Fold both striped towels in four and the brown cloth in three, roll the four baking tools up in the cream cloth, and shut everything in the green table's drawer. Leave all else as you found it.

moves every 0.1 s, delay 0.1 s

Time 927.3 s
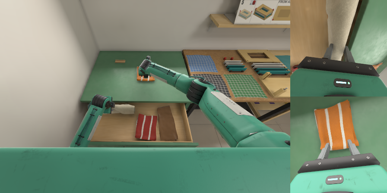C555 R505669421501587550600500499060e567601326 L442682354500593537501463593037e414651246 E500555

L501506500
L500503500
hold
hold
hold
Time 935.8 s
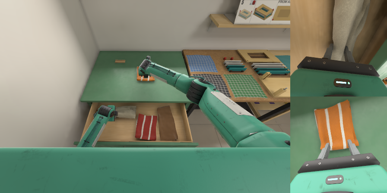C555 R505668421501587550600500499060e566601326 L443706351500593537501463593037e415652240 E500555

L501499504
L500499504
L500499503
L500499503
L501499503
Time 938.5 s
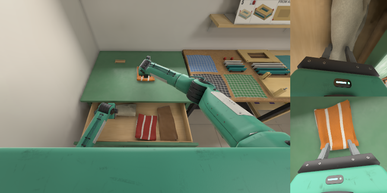C555 R505668421501587550600500499060e566601326 L443705354501593537501463593045e416652244 E500555

hold
hold
L501497498
L501494497
L501491495
L501489494
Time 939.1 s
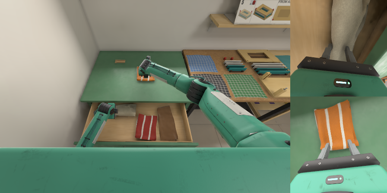C555 R505668421501587550600500499060e566601326 L443704354501593537501463593045e416652243 E500555

L500487493
L500485493
L500484494e495498499
L500483495e495498501
L500482497e496499502
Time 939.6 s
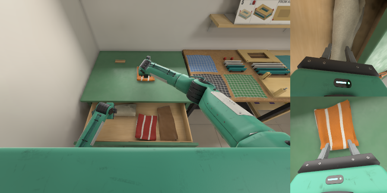C555 R505668421501587550600500499060e566601326 L443697351501593537501463593045e414652241 E500555

L500482499
L499482500
L499482500
L498483499
L498482499
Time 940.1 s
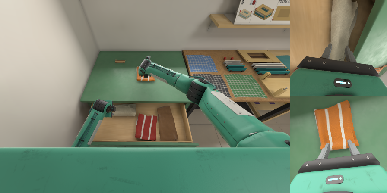C555 R505668421501587550600500499060e566601326 L443687350501593537501463593045e413651242 E500555

L497482499
L497482500
L497483500
L497483499e494498506
L496482499
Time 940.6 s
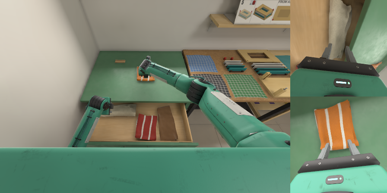C555 R505668421501587550600500499060e567601326 L441679350501593537501463593045e411651243 E500555

L496483500
L497485500
L497487499
L498490499
L499493499
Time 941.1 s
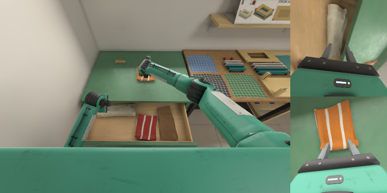C555 R505668421501587550600500499060e567601326 L438670350501593537501463593045e409650246 E500555

hold
L500498500
hold
hold
R501499500500500500490 L499496503
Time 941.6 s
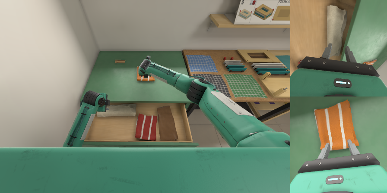C555 R505668421501587550600500499060e567601326 L438669350501593537501463593045e409650246 E500555

R500499500 L497493507
R500500500 L495490513
R500501501 L493488517
R500502501501500500500 L491485523
R499502501 L490484526
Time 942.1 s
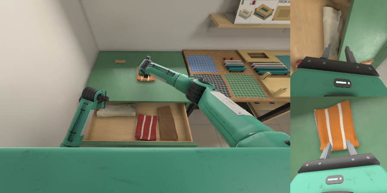C555 R505669422501587550600500499050e565601326 L436666356501593537501463593045e409649252 E500555

R499502501 L489484528501500501500e495491530
R499502502 L489485528
R499502501501500501500 L489486529
R500502501 L489487530
R501503501501500500500 L490489531
